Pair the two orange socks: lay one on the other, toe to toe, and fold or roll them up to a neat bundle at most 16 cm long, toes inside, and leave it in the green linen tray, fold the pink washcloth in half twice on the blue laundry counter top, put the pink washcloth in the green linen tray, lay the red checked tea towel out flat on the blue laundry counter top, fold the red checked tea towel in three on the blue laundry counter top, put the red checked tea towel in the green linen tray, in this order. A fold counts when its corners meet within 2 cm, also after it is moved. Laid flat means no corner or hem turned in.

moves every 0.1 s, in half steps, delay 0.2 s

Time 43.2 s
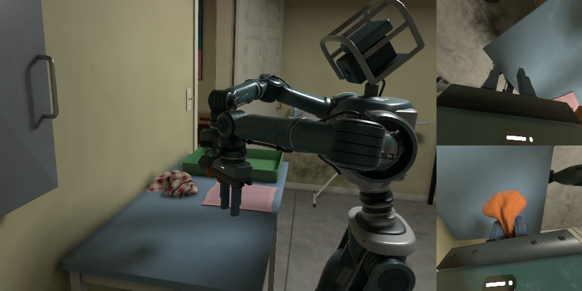C514 R506587519500600500599500487019e548528582 L512593464500600500450500586036e563535408

B499492502
B499492502
B499493501
B499495501
B499496501
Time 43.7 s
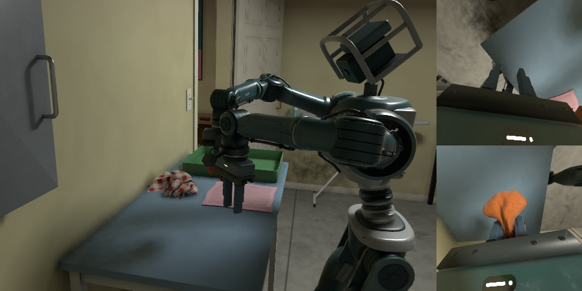C514 R507587523500600500599500488019e549528586 L514593468500600500449500586036e565535412

hold
hold
B500499500
B500498500
B500497501
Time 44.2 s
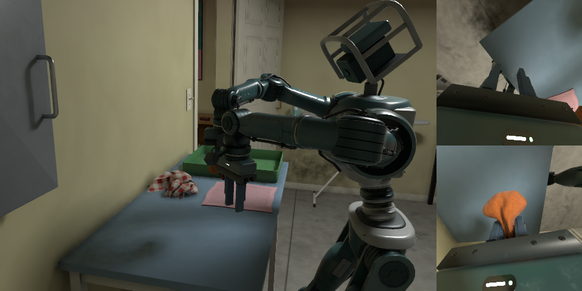C514 R508586525500600500599500488019e550528587 L515593470500600500449500586036e566535414

B499496501
B499494501
B499493501
B499492501
B498491502
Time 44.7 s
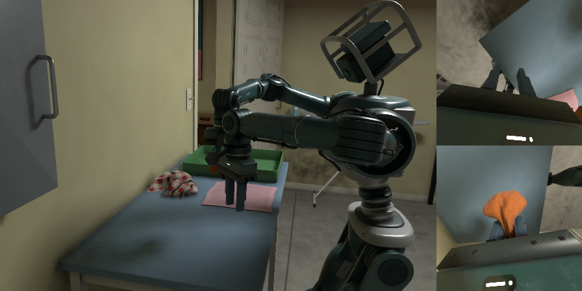C514 R509586526500600500599500488019e550528589 L516593471500600500449499586036e567535416

B498491502
B499491502
B499490502
B498490502
B498490501
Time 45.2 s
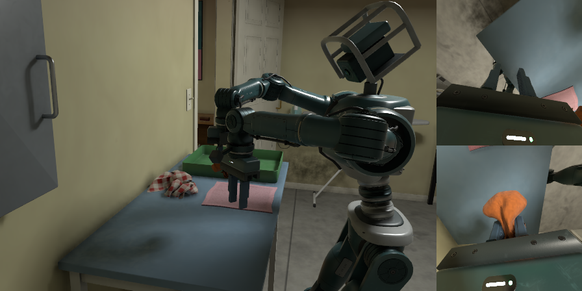C514 R511586530500600500599500489019e551528593 L518593475500600500448499585036e569535420

B499490501
B499491502
B499491502
B499492502
B499493501
